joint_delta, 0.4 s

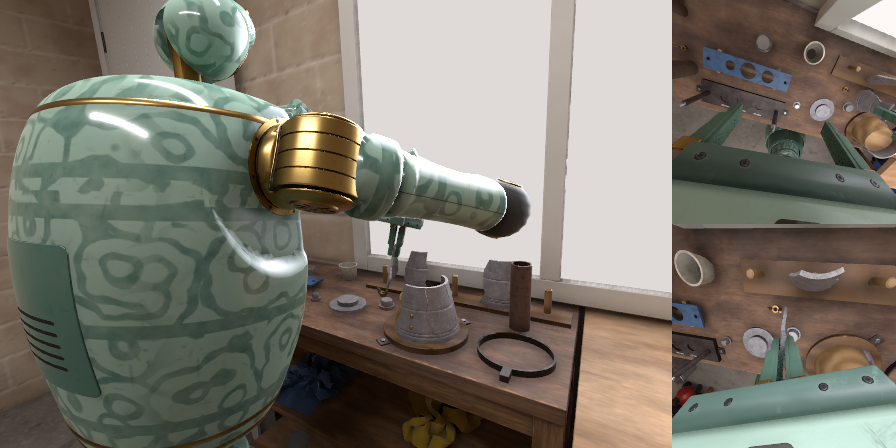R joints 78 35 -64 97 -138 118 6, 510 -140 135, -4 20 -98, 21 -96 -21, 6. L joints 127 29 -104 94 147 -107 96, 501 124 283, 0 0 -100, 0 -100 0, 110. Torso joints 277. Base. Camera -249 -481 371, 81 55 -19, 55 -83 -7

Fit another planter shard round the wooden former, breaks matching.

R422560585599427520769494 B500500500
